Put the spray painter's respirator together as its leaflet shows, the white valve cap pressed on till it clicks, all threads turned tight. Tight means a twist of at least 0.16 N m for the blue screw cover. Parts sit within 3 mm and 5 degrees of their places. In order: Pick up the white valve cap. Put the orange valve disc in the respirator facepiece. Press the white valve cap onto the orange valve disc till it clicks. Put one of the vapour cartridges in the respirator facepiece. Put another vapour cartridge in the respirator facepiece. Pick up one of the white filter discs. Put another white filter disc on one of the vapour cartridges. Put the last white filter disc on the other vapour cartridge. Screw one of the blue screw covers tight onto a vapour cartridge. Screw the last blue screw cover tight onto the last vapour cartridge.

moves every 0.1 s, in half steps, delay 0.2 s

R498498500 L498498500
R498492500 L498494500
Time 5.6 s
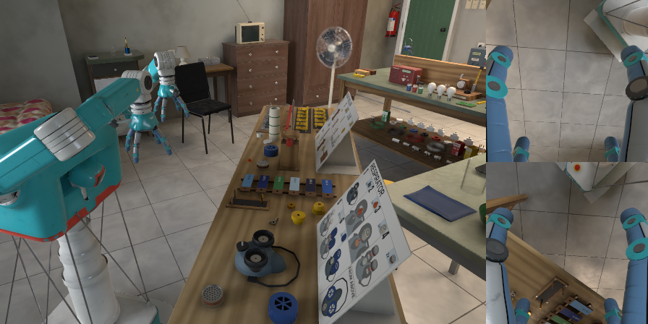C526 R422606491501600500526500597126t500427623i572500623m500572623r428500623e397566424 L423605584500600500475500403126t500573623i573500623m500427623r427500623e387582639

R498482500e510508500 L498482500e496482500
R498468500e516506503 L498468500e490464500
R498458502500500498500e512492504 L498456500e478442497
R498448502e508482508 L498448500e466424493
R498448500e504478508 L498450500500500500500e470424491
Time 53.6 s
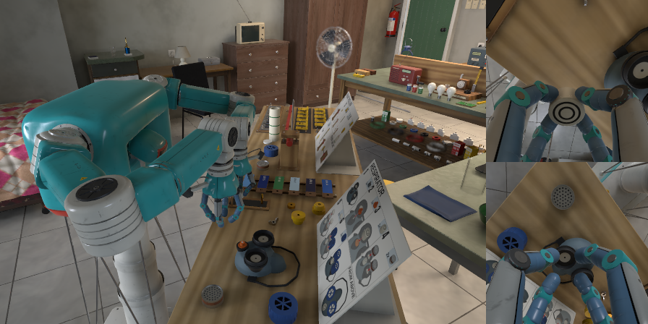C526 R484617413500600501515499599026t500480623i520500623m500520623r480500623e444569350 L493637475500600500598500481027t500520622i520500622m500479622r479500622e494589545

R459498405 L505522401498510498500i472503483m498530481r528503484
R461498407 L503524409498510498500i472503483m498530481r528503484
R461498407 L502528436i472503483m498530481r528503484
R464500415 L500528462498504498500i472503483m498530481r528503484
R472510438 L500516484i472503483m498530481r528503484
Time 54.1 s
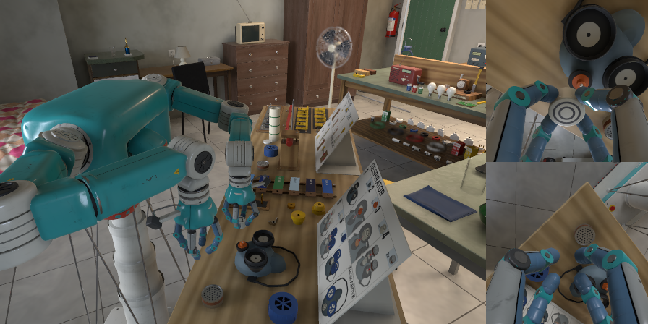C526 R472617384500600501515499599026t500480623i520500623m500520623r480500623e417562337 L495645446500600500596500470027t500520622i521500622m500479622r480500622e487589518

R482516463 Li472503484m498530481r528503484
R492512483 L500498500i472503484m498530481r528503484
Li472503483m498530481r528503484
Li472503483m498530481r528503484
Li472503483m498530481r528503484
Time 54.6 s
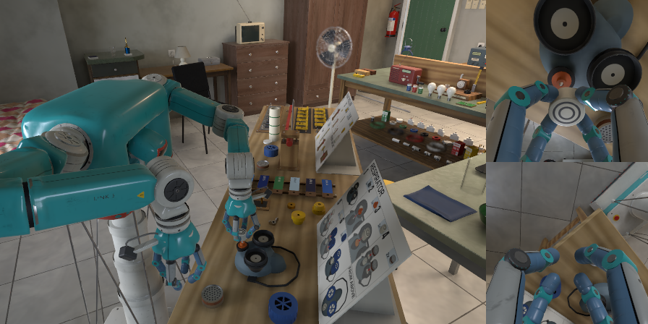C526 R466620369500600501515499599026t500480623i520500623m500520623r480500623e402557336 L496650441501600499595499469027t500520622i521500622m500479622r480500622e484591512

L500500502i472503484m498530481r528503484
L503514508500500502500i472503484m498530481r528503484
L505526514502500502500i472503483m498530481r528503484
L505528512i472503483m498530481r528503484
L503524508i472503483m498530481r528503484
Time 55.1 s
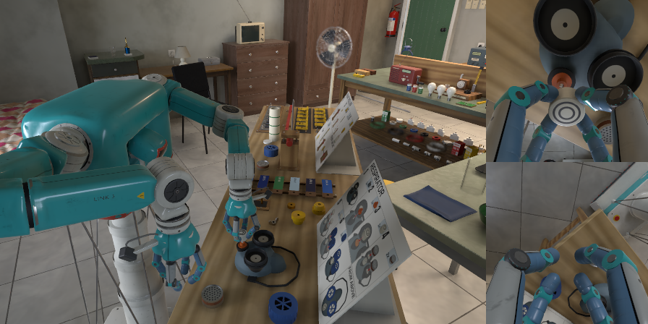C526 R466620369500600501515500599026t500480623i520500623m500520623r480500623e402557336 L496651441500600500595500469027t500520622i521500622m500479622r480500622e484592513

L498522504i472503484m498530481r528503484
L498518502i472503484m498530481r528503484
L498510498i472503483m498530481r528503483
Li472503483m498530481r528503483
Li472503483m498530481r527503484
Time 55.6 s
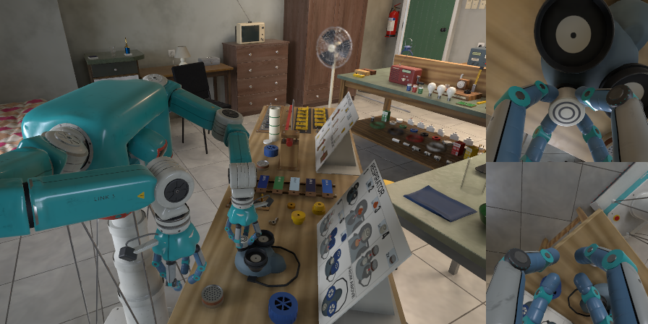C526 R466620369500600501515500599026t500480623i520500623m500520623r480500623e402557336 L497658443500600500595500469027t500520622i521500622m500479622r480500622e483595514

Li472503483m498530481r527503484
Li472503483m498530481r527503484
L498504498i472503484m498530481r527503484
L498508498i472503484m498530481r527503484
L498512500i472503483m498530481r527503484
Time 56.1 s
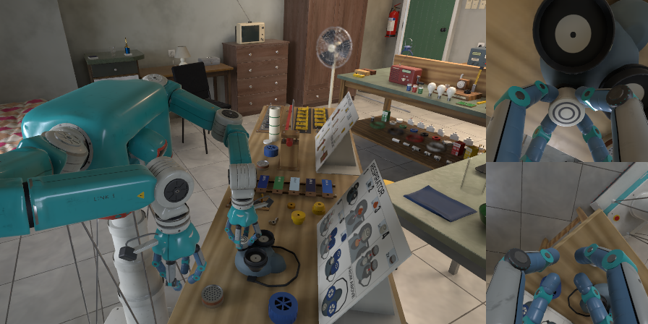C526 R466620369500600500515500599026t500480623i520500623m500520623r480500623e402557336 L497659443500600501595500469027t500520622i521500622m500479622r480500622e483595513

L498514500i472503483m498530481r527503484
L500514498i472503483m498530481r527503484
L500512498i472503484m498530481r527503484
L500506498i471500483m500530482r528500483
R502498498 L500500498
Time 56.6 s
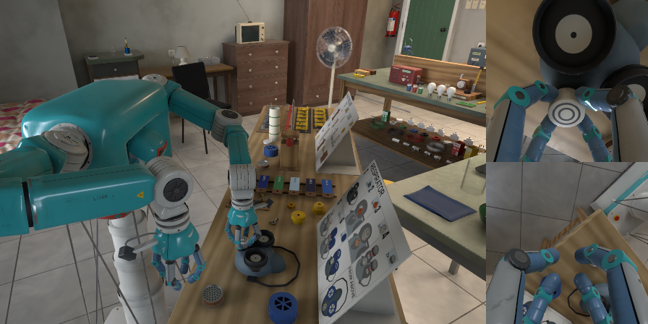C526 R466620369500600500515500599026t500480623i520500623m500520623r480500623e402557336 L497659443500600500595500469027t500520622i521500622m500479622r480500622e483596513

L500496498
L500492498
L498490498
L498490500
hold
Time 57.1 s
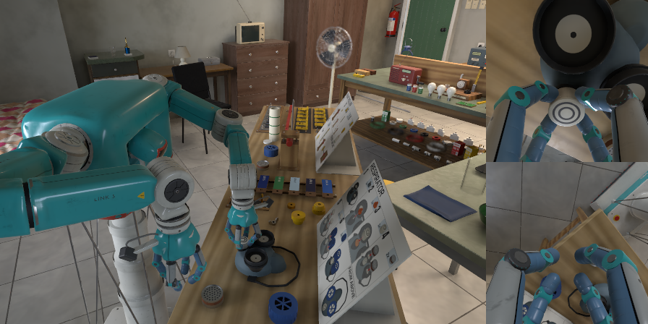C526 R466620369500600501515500599026t500480623i520500623m500520623r480500623e402557336 L497659443500600501595500469027t500520622i521500622m500479622r480500622e483595513

hold
hold
L498500500
L498504500t500485493i477500488m500523488r522500489
Lt500495498i492500497m500509497r508500497
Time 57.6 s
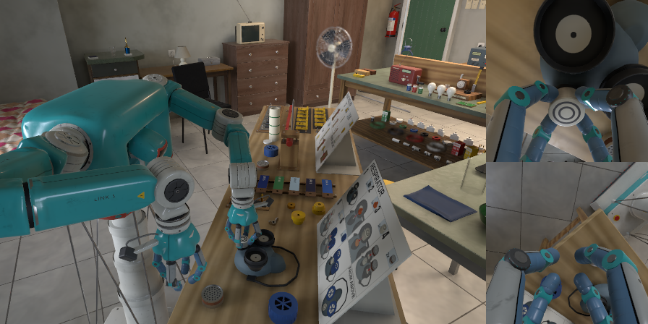C526 R466620369500600501515500599026t500480623i520500623m500520623r480500623e402557336 L497658443500600500595500469027t500520622i521500622m500479622r480500622e483595514

Lt500501500i501500500m500499500r499500500
Lt500502500i502500500m500498500r498500500
Lt500503500i503500500m500497500r498500500
Lt500504500i503500500m500497500r497500500
Lt500506500i506500500m500494500r494500500
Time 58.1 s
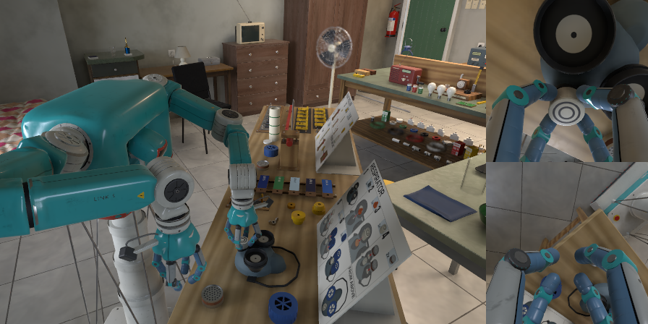C526 R466620369500600501515500599026t500480623i520500623m500520623r480500623e402557336 L497659443500600500595500469032t500522622i523500623m500477623r477500623e483595514

hold
Lt500504501
Lr497500501
Li501500501
hold
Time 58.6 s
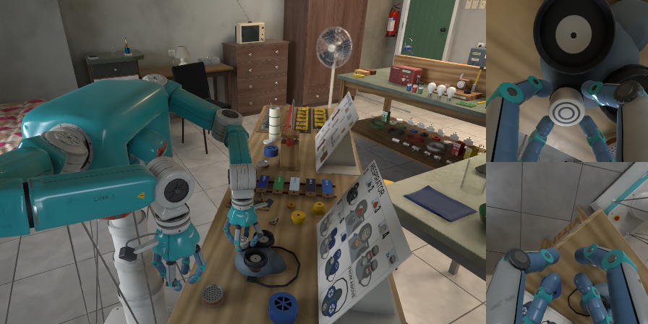C526 R466620369500600501515500599026t500480623i520500623m500520623r480500623e402557336 L497659443500600500595500469044t500529623i529500623m500471623r472500623e483595514

Li501500500
hold
hold
R502514520t500492500i508500500m500508500r492500500 L498470500
R508532539t500484500i516500500m500516500r484500500 L500440500
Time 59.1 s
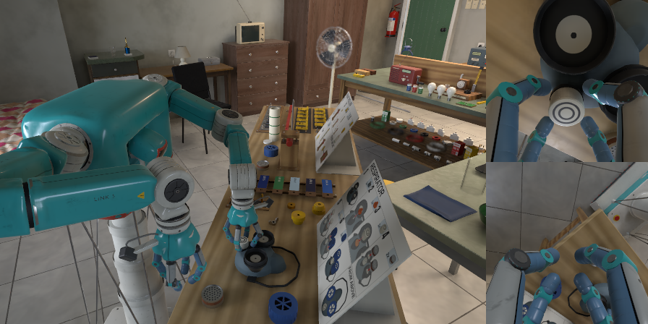C526 R466620369500600501515500599026t500480623i520500623m500520623r480500623e402557336 L497659443500600500595500469046t500530623i530500623m500470623r470500623e483595514

R511546557t500479500i521500500m500521500r479500500 L502416502
R515554569 L500400502
R515560575500500498500e569552509 L498392502
R513562577 L499392508
R515560577 L499400530
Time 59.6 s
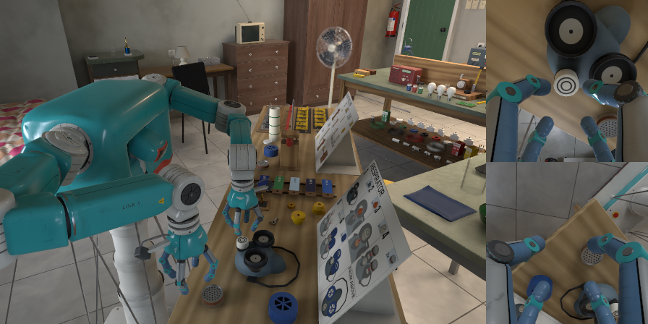C526 R468628379500600500515500599060t500462624i536500624m500536624r464500623e413566336 L497645443500600500595500469046t500530623i530500623m500470623r470500623e486586515

R515560577 L495414555
R515562573 L494446583
R512564563 L494474601
R508558541 L490490607e524490606
R502548520 L490496609
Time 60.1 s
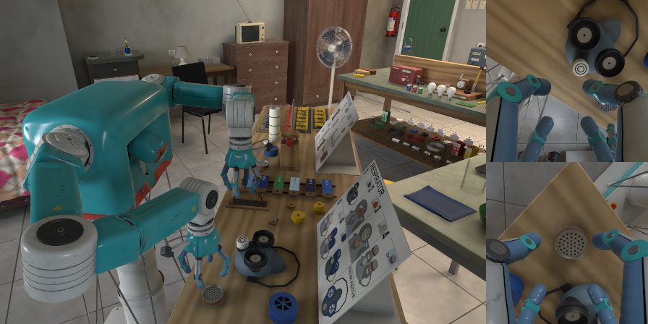C526 R473646400500600500514500599071t500458624i542500623m500542623r458500623e433583343 L496619452500600500595500469046t500530623i530500623m500470623r470500623e492575526

R499526506 L490498609
L490500607
R498498500 L490500609
L490498607
L490498607
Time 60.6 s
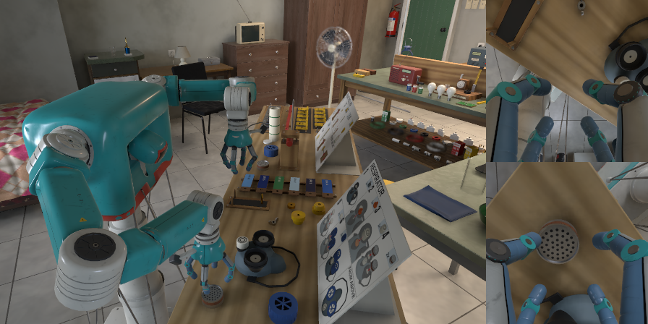C526 R475659408501600500515500599071t500458624i542500623m500542623r458500623e438591347 L494617481500600499595500469046t500530623i530500623m500470623r470500623e496575556

L492500607
L492498607
L492498607
L490498605
L491500599
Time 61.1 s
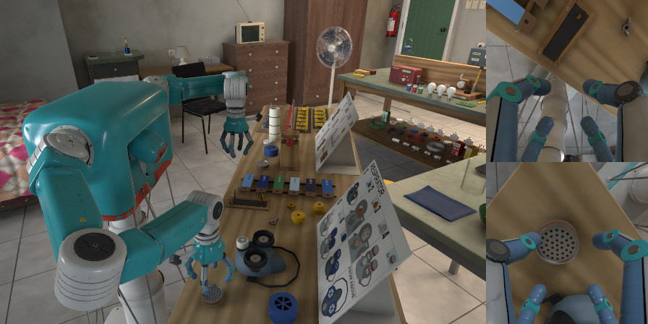C526 R475659408500600500514500599071t500458624i542500623m500542623r458500623e437591347 L492617514500600499595500469046t500530623i530500623m500470623r470500623e487575586

L493510575
L494518547
L498512522
hold
hold
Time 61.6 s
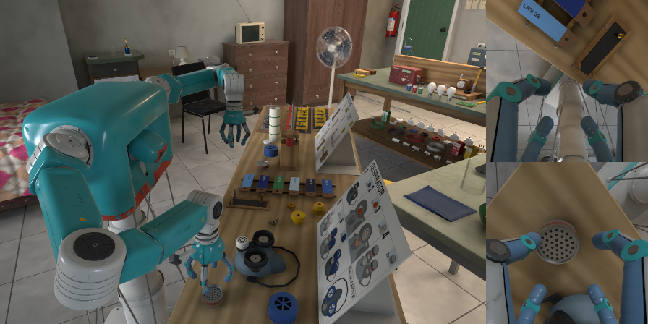C526 R475659408501600500514500599071t500458624i542500623m500542623r458500623e437591347 L490620537499600499595501469046t500530623i530500623m500470623r470500623e471573607

hold
R501516490
R504534482
R502536484498500500500
R501530492
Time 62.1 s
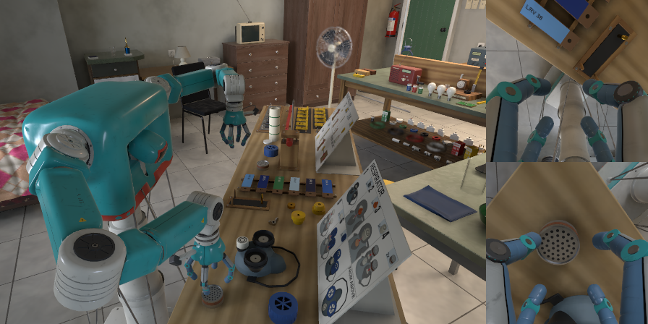C526 R475661407500600500515500599071t500458624i542500623m500542623r458500623e437592347 L490620538499600500595501469046t500530623i530500623m500470623r470500623e470573608

R500526496500500500500
R498522498
R498512500
hold
hold
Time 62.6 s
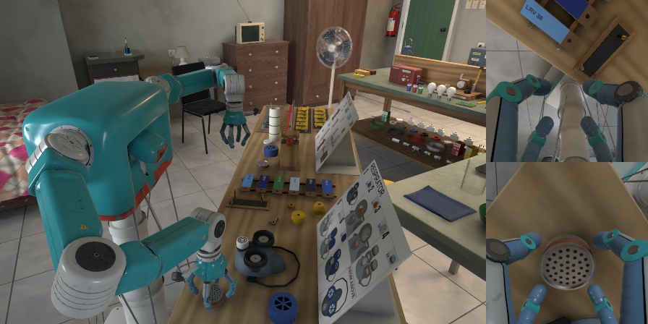C526 R475670404500600500514500599071t500458624i542500623m500542623r458500623e436596347 L490620538499600500595501469046t500530623i530500623m500470623r470500623e470573608

Rt500505500i496500500m500496500r504500500
Rt500512500i488500500m500488500r512500500
Rt500505499i493500499m500493499r507500499
Rt500503500i498500500m500498500r502500500
Rt500502499i498500499m500498499r502500499
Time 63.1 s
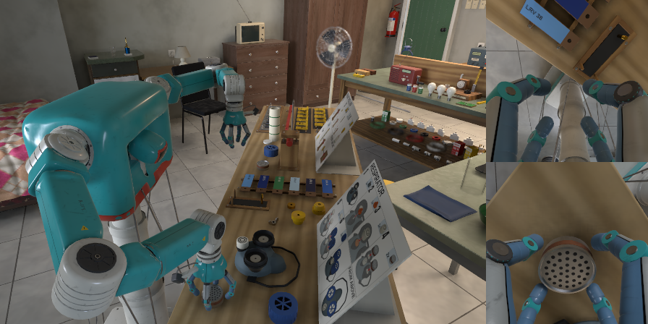C526 R475670404500600500514500599062t500463624i538500624m500538624r462500623e436596347 L490620538499600500595501469046t500530623i530500623m500470623r470500623e470573608

Rt500509498i488500497m500488497r511500497
Rt500515496i479500494m500479494r520500494
Rt500517494i476500491m500476491r523500491
Ri478500492r523500492
Ri478500492r522500492
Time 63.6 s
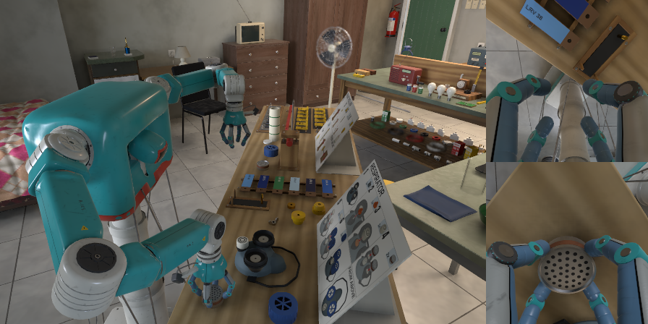C526 R475670404500600500514500599051t500468623i532500623m500532623r468500622e436596347 L490620538499600500595501469046t500530623i530500623m500470623r470500623e470573608

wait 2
R500474500
R500448500
R500428500
R502416504
R515414513500498500500
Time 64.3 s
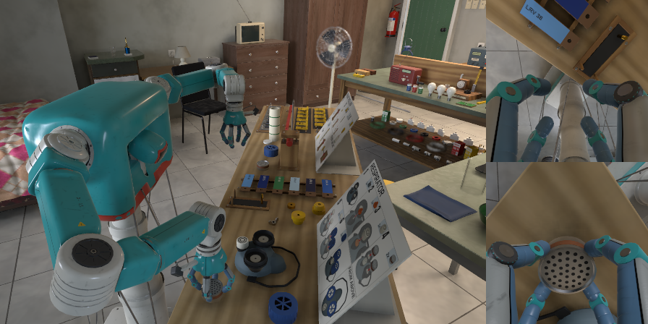C526 R476663404500600500515500599050t500469623i532500622m500532623r468500622e436594347 L490620538499600500595501469046t500530623i530500623m500470623r470500623e470573608

R531420525500494500500
R548444542500490502500
R563468554500490502500
R570484560500488500500
R570494560500488498500
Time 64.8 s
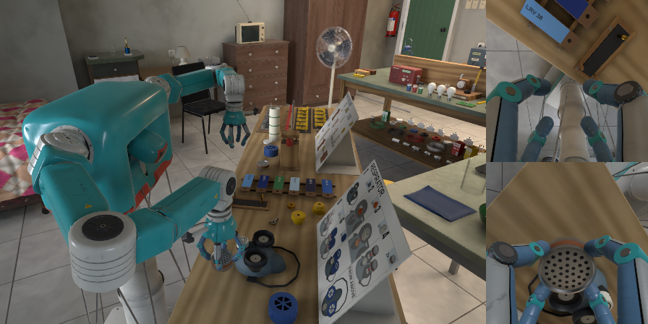C526 R484644411500600500510500600050t500469623i532500622m500532623r468500622e443585350 L490620538499600500595501469046t500530623i530500623m500470623r470500623e470573608

R568498558500488498500
R563500554502490500500
R546508540502492500500
R526516524
R511512511500498498500
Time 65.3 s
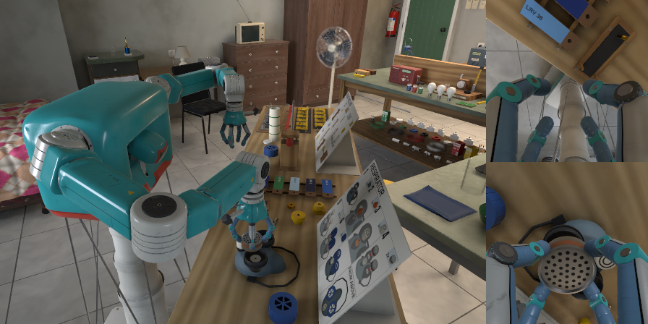C526 R503644427499600501499499600050t500469623i532500622m500532623r468500622e460587367 L490620538499600500595501469046t500530623i530500623m500470623r470500623e470573608

hold
hold
hold
hold
R495508494
R493520491
